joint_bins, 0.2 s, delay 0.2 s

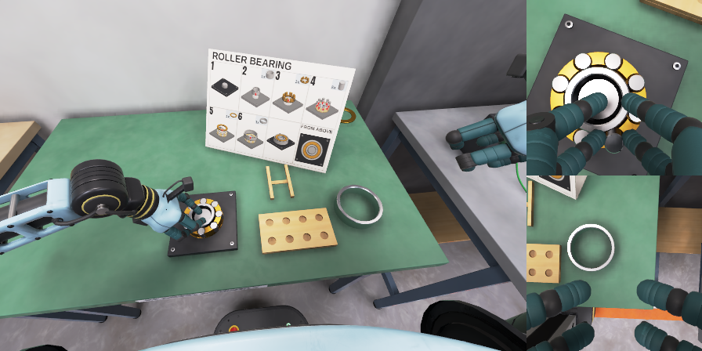R joints 78 108 -44 136 110 -95 119, 322 -359 280, 31 2 -95, 6 -100 0, 30, tips 19 -23 109, 19 23 109, -19 23 109, -19 -23 109. L joints 58 72 -72 139 -105 65 -93, 355 141 71, 16 -37 -91, -93 -38 -1, 11, tips 18 14 131, 19 -13 131, -19 -15 131, -19 15 132. Torso joints 708. Base. Camera 125 -7 539, 59 -5 -80, -9 -100 0

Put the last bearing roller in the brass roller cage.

128 128 128 128 128 128 128 70 128 128 128 128 128 128 128 128 128 128 128 128 132 132 133 131 133 131 135 84 128 128 128 128 128 128 128 126 128 128 128 129 128 128 128 128
